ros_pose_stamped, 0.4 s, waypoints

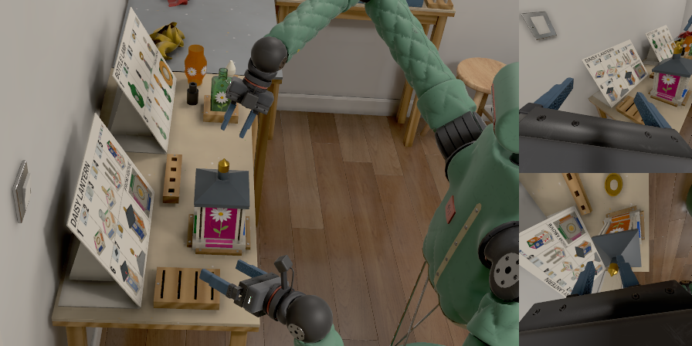R 683 -247 1047, 36 23 -90, -93 13 -34, 40. L 716 230 1038, 74 -67 -11, -64 -63 -43, 110. Camera 801 1238 2115, -10 -77 -63, -99 6 9
right_pose: {position: {x: 0.6830, y: -0.2471, z: 1.0474}, orientation: {x: -0.659, y: 0.719, z: -0.037, w: 0.217}}
right_gripper: {position: 0.0402}
left_pose: {position: {x: 0.7159, y: 0.2301, z: 1.0381}, orientation: {x: 0.618, y: -0.417, z: 0.660, w: 0.095}}
left_gripper: {position: 0.1100}

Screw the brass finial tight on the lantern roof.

right_pose: {position: {x: 0.6687, y: -0.2971, z: 1.0449}, orientation: {x: -0.622, y: 0.701, z: -0.048, w: 0.346}}
left_pose: {position: {x: 0.7162, y: 0.2291, z: 1.0380}, orientation: {x: 0.618, y: -0.417, z: 0.660, w: 0.094}}
